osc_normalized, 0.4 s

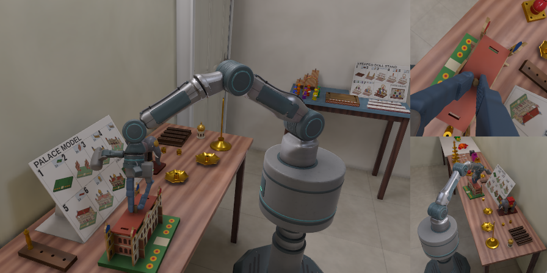R 582 492 136, -7 35 -93, 97 24 2, 12. Base. Camera 222 1246 778, 16 -89 -43, -98 -19 3

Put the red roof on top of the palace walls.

[0.003, -0.010, -0.048, -0.007, -0.003, 0.001, 1.00, 0.000, 0.000, 0.000]
